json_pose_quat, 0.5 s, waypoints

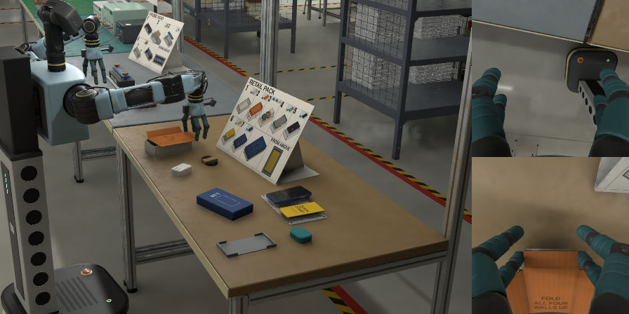R 554 -77 52, 0 3 -100, 2 -100 -3, 61, tips 18 -39 131, 19 38 131, -19 41 131, -19 -41 131. L 330 387 198, 0 0 -100, 0 -100 0, 112, tips 19 66 131, 19 -66 131, -19 -66 131, -19 66 131. Base. Camera -647 -2248 962, 50 78 -38, 84 -54 1
{"right": {"position": [0.554, -0.077, 0.052], "rotation": [0.017, -1.000, -0.012, -0.001], "gripper": 0.061, "thumb": [0.018, -0.039, 0.131], "index": [0.019, 0.038, 0.131], "middle": [-0.019, 0.041, 0.131], "ring": [-0.019, -0.041, 0.131]}, "left": {"position": [0.330, 0.387, 0.198], "rotation": [0.001, 1.000, 0.000, -0.001], "gripper": 0.112, "thumb": [0.019, 0.066, 0.131], "index": [0.019, -0.066, 0.131], "middle": [-0.019, -0.066, 0.131], "ring": [-0.019, 0.066, 0.131]}, "base": [0.000, 0.000, 0.000]}

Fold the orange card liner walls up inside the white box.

{"right": {"position": [0.544, -0.067, 0.052], "rotation": [0.019, -1.000, -0.012, -0.001], "index": [0.019, 0.039, 0.131], "middle": [-0.019, 0.034, 0.131], "ring": [-0.019, -0.034, 0.131]}, "left": {"rotation": [0.000, 1.000, 0.000, -0.001]}, "base": [0.000, 0.000, 0.001]}
